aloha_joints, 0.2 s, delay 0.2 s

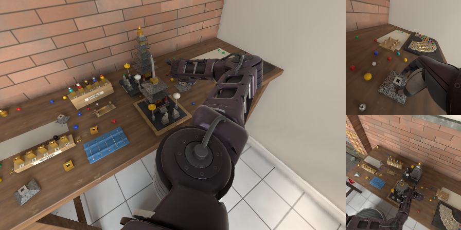R joints 98 112 -120 84 41 -65 134, 182 -724 837, 31 -28 -91, -67 -74 0, 21, tips 13 16 104, 13 63 106, 5 37 62, -8 34 55, -18 33 50. Torso joints 610. Base. Head -75 49. Camera 69 -79 1328, 17 -63 -75, -97 -26 0
[1.712, 1.950, -2.090, 1.467, 0.719, -1.128, 2.344, 0.26, 0.013, 0.016, 0.104, 0.013, 0.063, 0.106, 0.005, 0.037, 0.062, -0.008, 0.034, 0.055, -0.018, 0.033, 0.050, 0.610, 0.000, 0.000, 0.000, -1.311, 0.852]

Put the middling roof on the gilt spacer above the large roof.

[1.762, 1.924, -2.167, 1.420, 0.715, -1.097, 2.360, 0.26, 0.013, 0.016, 0.104, 0.013, 0.063, 0.106, 0.005, 0.037, 0.062, -0.008, 0.034, 0.055, -0.018, 0.033, 0.050, 0.610, 0.000, 0.000, 0.000, -1.310, 0.852]
